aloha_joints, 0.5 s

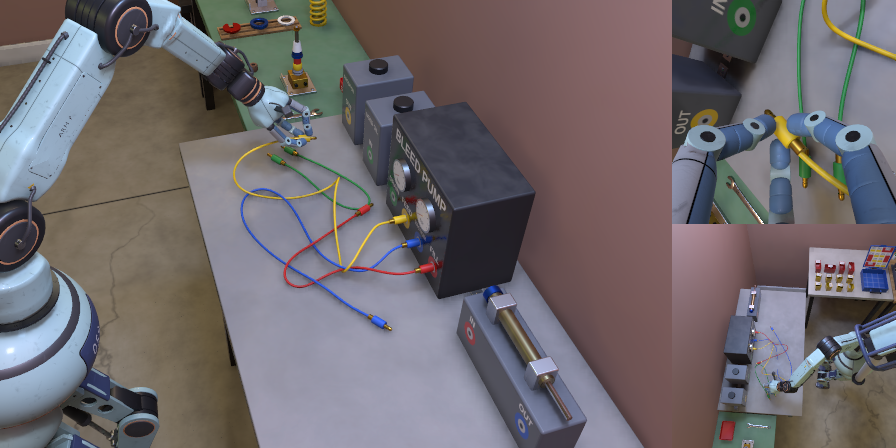R joints -47 40 93 -74 34 -78, 515 397 938, 64 -1 -77, -77 -6 -64, 13, tips 0 -16 147, 13 4 146, -13 3 146. Torso joints 278. Base. Camera 363 -894 1931, 13 70 -70, 99 -17 1
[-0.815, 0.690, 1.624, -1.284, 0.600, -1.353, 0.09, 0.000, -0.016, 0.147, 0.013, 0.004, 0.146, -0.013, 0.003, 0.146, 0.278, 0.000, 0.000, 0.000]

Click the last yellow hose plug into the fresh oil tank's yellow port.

[-0.837, 0.889, 1.320, -1.334, 0.547, -1.418, 0.00, 0.000, -0.016, 0.147, -0.002, 0.002, 0.139, 0.002, 0.001, 0.139, 0.278, 0.000, 0.000, 0.000]
